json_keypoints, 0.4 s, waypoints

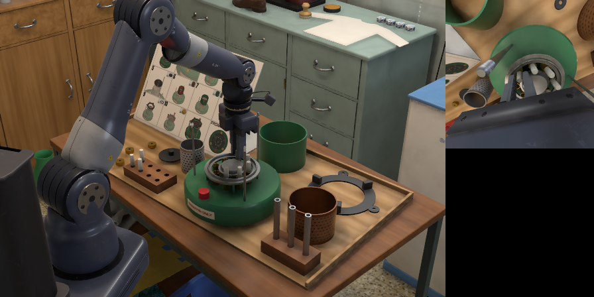R 498 -202 128, 0 0 -100, -64 -77 0, 17. Base. Camera -803 -616 946, 81 28 -51, 32 -95 -2
{"arm": {"points": [498.6, -201.8, 247.8, 510.3, -187.8, 127.8, 486.7, -215.9, 127.8]}, "base": [0.0, 0.0, 0.000]}

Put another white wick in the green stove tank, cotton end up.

{"arm": {"points": [498.7, -201.8, 255.8, 512.9, -184.9, 135.8, 484.3, -219.0, 135.9]}, "base": [0.2, -0.9, 0.000]}
